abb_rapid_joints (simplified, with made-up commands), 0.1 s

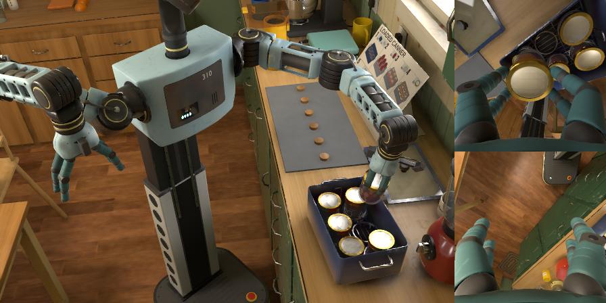R joints 41 134 -13 119 -44 102 102, 264 -395 1410, 0 0 -100, 0 100 0, 112, tips 19 -66 131, 19 66 131, -19 66 131, -19 -66 131. L joints 85 28 -83 56 -97 107 -38, 557 253 1163, -24 15 -96, 37 -90 -23, 55, tips 20 34 130, 19 -37 131, -19 -36 131, -19 35 131. Torso joints 902. Base. Camera 1051 -602 2081, -61 45 -65, 64 76 -8
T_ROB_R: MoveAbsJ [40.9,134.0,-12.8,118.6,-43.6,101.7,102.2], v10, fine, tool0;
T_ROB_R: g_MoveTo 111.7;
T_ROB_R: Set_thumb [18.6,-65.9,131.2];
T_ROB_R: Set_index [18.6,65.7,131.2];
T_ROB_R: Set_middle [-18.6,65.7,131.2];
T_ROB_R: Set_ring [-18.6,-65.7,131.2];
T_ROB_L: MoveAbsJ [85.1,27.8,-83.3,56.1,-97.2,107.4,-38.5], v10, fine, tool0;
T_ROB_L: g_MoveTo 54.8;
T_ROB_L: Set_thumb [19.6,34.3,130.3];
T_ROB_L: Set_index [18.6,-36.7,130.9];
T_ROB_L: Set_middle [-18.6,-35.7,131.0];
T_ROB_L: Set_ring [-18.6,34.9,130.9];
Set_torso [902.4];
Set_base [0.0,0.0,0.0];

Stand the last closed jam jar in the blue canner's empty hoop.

T_ROB_R: MoveAbsJ [41.1,134.0,-12.9,118.7,-43.6,101.7,102.3], v10, fine, tool0;
T_ROB_L: MoveAbsJ [82.0,35.6,-79.7,66.3,-96.3,100.3,-18.1], v500, fine, tool0;
T_ROB_L: g_MoveTo 40.2;
T_ROB_L: Set_thumb [18.8,11.4,125.0];
T_ROB_L: Set_index [18.6,-0.7,119.9];
T_ROB_L: Set_middle [-18.6,-0.9,120.6];
T_ROB_L: Set_ring [-18.6,0.3,120.3];
